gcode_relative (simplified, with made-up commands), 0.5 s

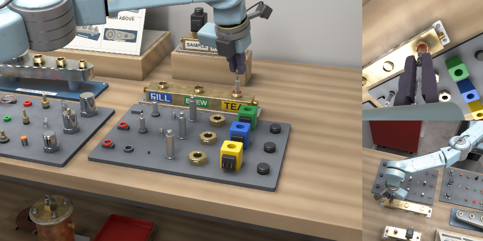R 672 -473 106, 30 -10 -95, -29 -96 0, 9. Camera -237 -680 496, 82 31 -49, 34 -94 -3

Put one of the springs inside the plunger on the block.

G91 G1 X1.0 Y0.0 Z-9.0 A0.0 B0.0 C0.0 S6.5
